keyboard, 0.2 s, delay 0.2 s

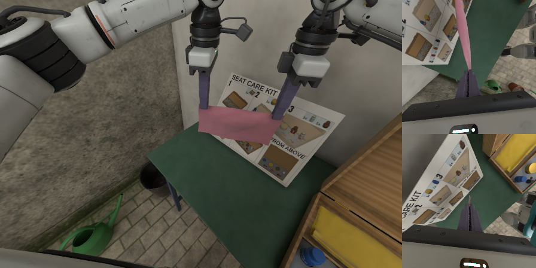R 221 263 332, -1 100 0, -22 -1 -98, 3. L 10 263 382, 0 100 1, -22 0 -98, 3. Base. Head 8 46. Camera 536, 0 72 69, 100 0 0

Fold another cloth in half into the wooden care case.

R> z3 L> z2
